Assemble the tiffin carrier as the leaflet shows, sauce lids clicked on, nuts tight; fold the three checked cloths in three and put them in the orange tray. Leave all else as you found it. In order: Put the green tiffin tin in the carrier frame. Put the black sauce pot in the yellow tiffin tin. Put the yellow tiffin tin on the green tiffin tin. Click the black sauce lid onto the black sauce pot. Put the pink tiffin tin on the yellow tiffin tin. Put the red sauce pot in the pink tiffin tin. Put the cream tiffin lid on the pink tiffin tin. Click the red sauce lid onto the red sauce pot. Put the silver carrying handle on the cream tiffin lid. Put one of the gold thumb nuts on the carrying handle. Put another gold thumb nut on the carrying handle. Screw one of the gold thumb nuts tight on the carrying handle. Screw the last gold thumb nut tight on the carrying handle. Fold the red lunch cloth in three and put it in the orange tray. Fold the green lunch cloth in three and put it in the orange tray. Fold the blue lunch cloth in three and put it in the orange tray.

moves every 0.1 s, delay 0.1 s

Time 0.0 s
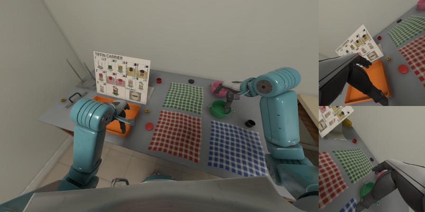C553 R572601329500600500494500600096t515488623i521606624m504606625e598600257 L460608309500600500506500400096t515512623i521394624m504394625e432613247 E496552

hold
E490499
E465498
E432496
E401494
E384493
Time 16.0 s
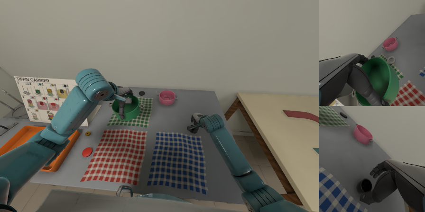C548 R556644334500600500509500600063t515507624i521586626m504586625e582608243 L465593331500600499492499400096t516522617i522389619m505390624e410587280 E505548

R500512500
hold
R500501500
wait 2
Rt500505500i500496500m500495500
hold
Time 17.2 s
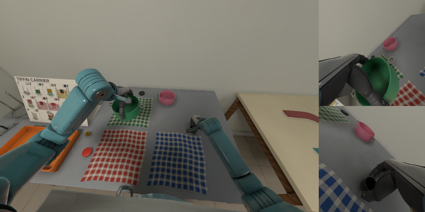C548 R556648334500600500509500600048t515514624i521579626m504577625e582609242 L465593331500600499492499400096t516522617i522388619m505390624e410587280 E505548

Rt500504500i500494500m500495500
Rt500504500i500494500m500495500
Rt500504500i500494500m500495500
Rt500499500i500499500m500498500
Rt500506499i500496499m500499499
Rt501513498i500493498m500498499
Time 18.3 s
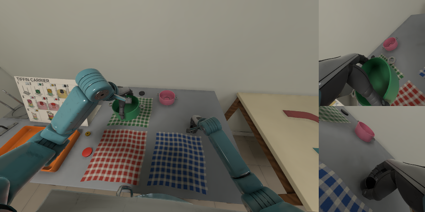C548 R556648334500600500509500600036t516520624i521571625m504571625e582609242 L465593331500600499492499400096t516522617i522388619m505390624e410587280 E505548

Li498522505m501520502
R500499500
R500494500
R500488500
R501480500
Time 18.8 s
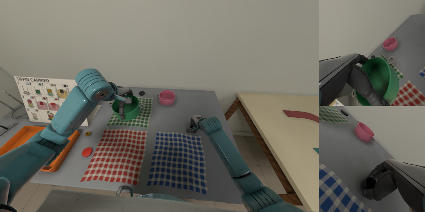C548 R556646334500600500509500600036t516519624i521571626m504571625e582609242 L465593331500600499492499400096t516522617i522389619m505390624e410587280 E505548

R502473498
R505468493
R508466489
R511467485
R513468482
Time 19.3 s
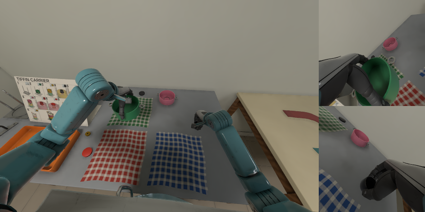C548 R559631330500600500509500600036t516519624i521571626m504571625e584608243 L465593331500600499492499400096t516522617i522389619m505390624e410587280 E505548

R514469480
R514469481
R514469481
R514469482
R513472483
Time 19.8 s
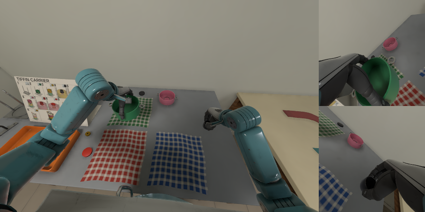C548 R566615320500600500509500600036t516519624i521571626m504571625e591606241 L465593331500600499492499400096t516522617i522389619m505390624e410587280 E505548

R511476485
R508482489
R506487492
R503493496
hold
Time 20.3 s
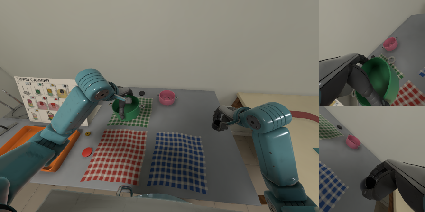C548 R571604314500600500509500600036t516519624i521571626m504571625e596603242 L465593331500600499492499400096t516522617i522389619m505390624e410587280 E505548

hold
hold
B500502500
B500505500
B500510500
B500516500
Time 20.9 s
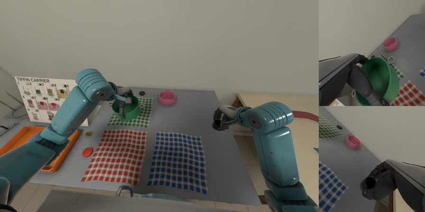C548 R570604314500600500509500600036t516519624i521571626m504571625e595603242 L464593331500600499492499400096t516522617i522389619m505390624e409587280 E505548

B500521500
B500526500
B500531500
B500536499
B500541499
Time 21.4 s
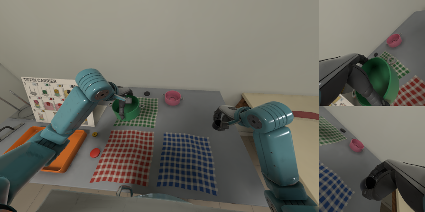C548 R566605316500600500509500600036t516519624i521571626m504571625e591604244 L460594334500600499491499400096t516522617i522389619m505390624e405588283 E505548

B500545500
B500549500
B500553500
B500556499
B500559499
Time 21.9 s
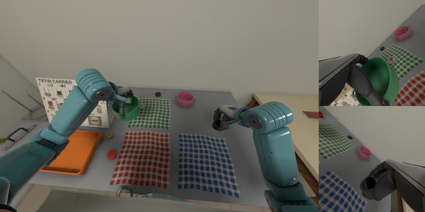C548 R563605318500600500509500600036t516519624i521571626m504571625e588604246 L457593335500600499491499400096t516522617i522389619m505390624e402587284 E505548

B500563500
Rt500516497m501494498 B500566500
B500567499
B500569499
B500571500
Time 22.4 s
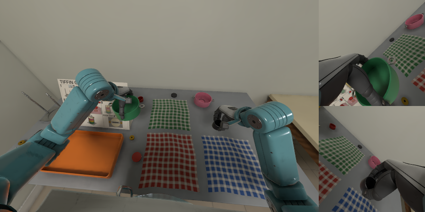C549 R564605317500600500508500600036t515519624i521571626m504571625e590604245 L457593333500600499493499400096t516522617i522389619m505390624e403588281 E505548

B500572500
B500572499
B500573499
B500573499
B500572500
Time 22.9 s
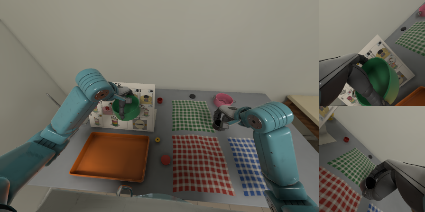C549 R563606317500600500509500600036t515519624i521571626m504571625e587605245 L456595334500600499491499400096t516522617i522389619m505390624e401589284 E505548

B500571500
B500570499
B500568499
B500566500
B500564500
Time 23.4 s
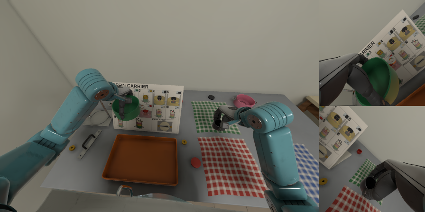C548 R560605318500600500509500600036t515519624i521571626m504571625e581604246 L454594336500600499491499400096t516522617i522389619m505390624e395588285 E505548

B500562499
B500558499
B500555500
B500551500
B500547500
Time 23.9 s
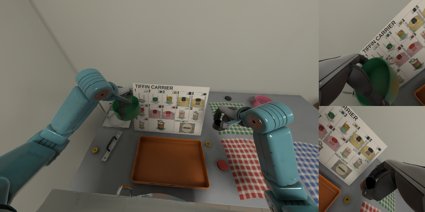C548 R565607321500600500509500600036t515519624i521571626m504571625e590606249 L459595338500600499491499400096t516522617i522389619m505390624e404590287 E505548

B500542499
B500538499
B500534500
B500529500
B500524500
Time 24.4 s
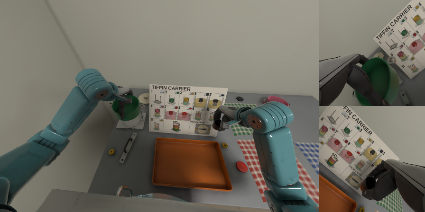C548 R566604317500600500509500600036t515519624i521571626m504571625e591603245 L460592334500600499492499400096t516522617i522389619m505390624e406586283 E505548

B500518500
B500513500
B500508500
hold
hold
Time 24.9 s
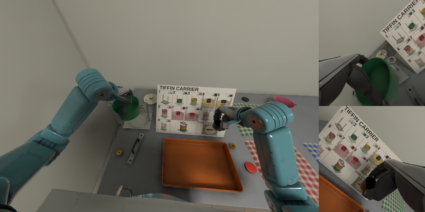C548 R567603315500600500509500600036t515519624i521571626m504571625e593602243 L461592332500600499492499400096t516522617i522389619m505390624e407586281 E505548

Rt502516497 L501499501
L501500505
L500500511
L502500518
L503501523
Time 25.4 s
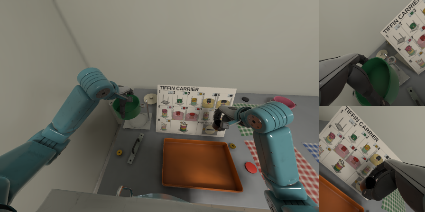C548 R567605316500600500508500600036t516519624i521571626m504570625e593604245 L461593335500600499492499400096t516522617i522389619m505390624e407587282 E505548

L503502525
L503501525
L503503525501499500500
L503505524502499500500
L502505519502499500500
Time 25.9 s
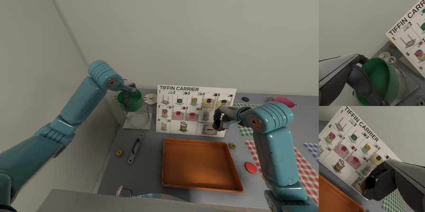C548 R567605316500600500508500600036t516519624i521571626m504570625e593604245 L463595349500600499493499400096t516522617i522389619m505390624e412585288 E505548

L501503514502499500500
L501502507
hold
hold
hold
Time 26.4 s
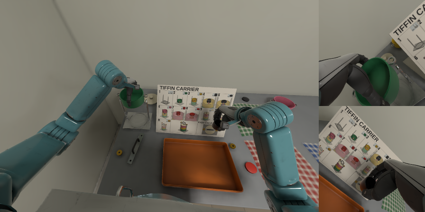C548 R567605316500600500508500600036t516519624i521571626m504570625e593604245 L463596354500600501494501400096t516522617i522389619m505390624e413584288 E505548

hold
L500501500
L500502500
L499504499
L499505499
L500505499
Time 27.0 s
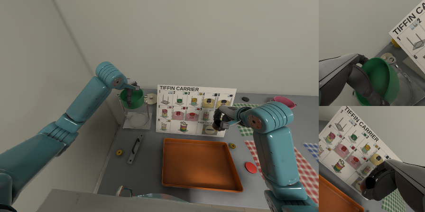C548 R567605316500600500508500600036t516519624i521571626m504570625e593604245 L463598354500600501494501400096t516522617i522389619m505390624e413585288 E505548

L500505499
L500505499
L499505499500499500500
L499506500
L500506500
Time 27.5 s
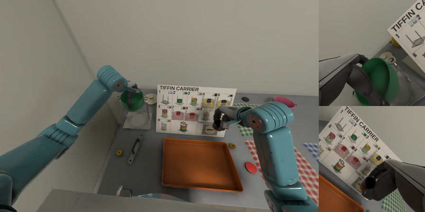C548 R567605316500600500508500600036t516519624i521571626m504570625e593604245 L463601354500600502495501400096t516522617i522389619m505390624e413587286 E505548

L500505500
L500505500
L500505500
L500506500
L500506500
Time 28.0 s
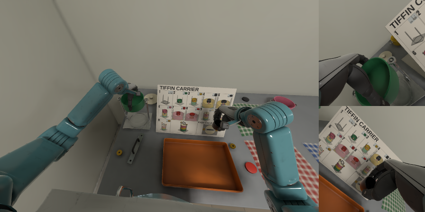C548 R567605316500600500508500600036t516519624i521571626m504570625e593604245 L463604354500600501495501400096t516522617i522389619m505390624e412588285 E505548

L500505500
L500505500
L500505500
L500505500
L500506500
